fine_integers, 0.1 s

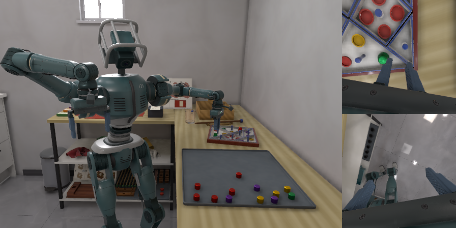R 382 -291 291, 0 0 -100, 0 -100 0, 110. L 185 571 88, 3 1 -100, 38 -93 0, 29. Base. Camera 1216 -552 583, -78 57 -26, 59 81 1
38231,-29096,29133,-31411,0,0,11000,18480,57145,8819,-30754,-6012,-504,2883,0,0,0

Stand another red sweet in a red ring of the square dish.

38246,-29094,29136,-31411,0,-1,11000,22645,53489,9417,-30725,-6008,-934,3583,2,-13,1
